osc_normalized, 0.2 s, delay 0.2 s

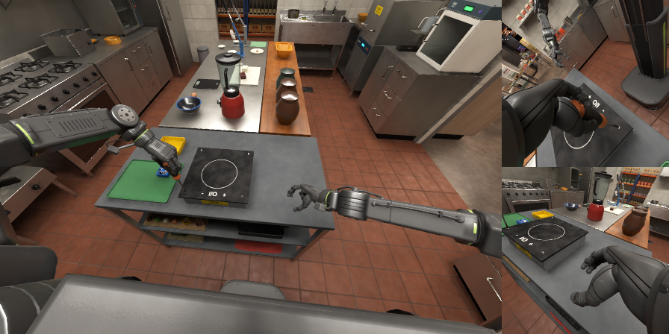R 418 -116 173, -13 51 -85, 97 25 1, 44, tips 12 11 104, 20 67 105, 5 68 105, -8 34 55, -18 33 50. L 461 327 250, 0 1 -100, 20 98 1, 24, tips 13 -19 104, 20 -55 105, 5 -58 105, -9 -36 47, -18 -35 43. Base. Head 6 51. Camera 129 7 721, 62 6 -78, 10 -99 0

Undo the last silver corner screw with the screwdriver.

[0.000, 0.000, 0.000, 0.000, 0.000, 0.000, -0.10, 0.000, 0.000, 0.000, 0.000, 0.000, 0.000, 0.000, 0.000, 0.000, 0.000, 0.000, 0.000, 0.000, 0.000, 0.000, -0.003, 0.005, -0.003, 0.005, 0.004, 0.553, 0.77, 0.000, 0.000, 0.000, 0.000, 0.000, 0.000, 0.000, 0.000, 0.000, 0.000, 0.000, 0.000, 0.000, 0.000, 0.000, 0.000, 0.000, 0.000, 0.000, 0.000]
